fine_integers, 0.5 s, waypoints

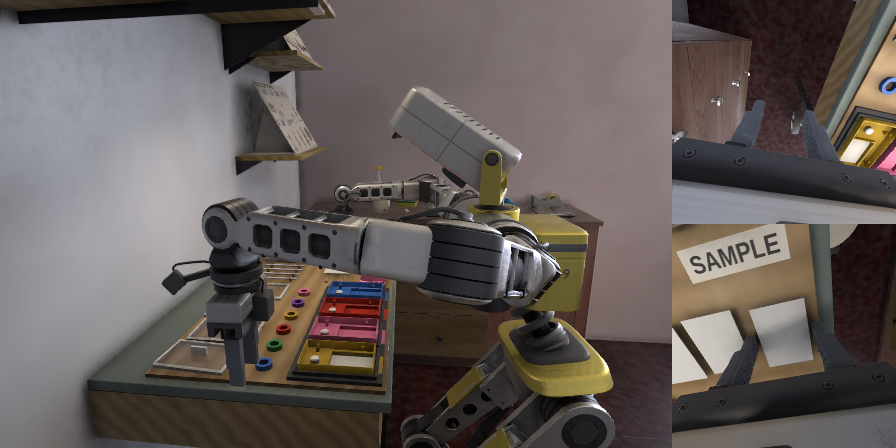R 384 -514 27, 0 0 -100, -7 -100 0, 66. L 473 369 138, -1 0 -100, -7 -100 0, 46. Base. Camera 296 911 479, 8 -97 -24, -100 -8 -2
38366,-51383,2710,-31383,1069,18,6588,47340,36884,13780,31382,-1147,-111,4590,0,0,0

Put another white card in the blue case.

38386,-51338,3250,-31383,1069,14,5588,47348,36861,13770,31382,-1146,-111,4590,-3,0,-3
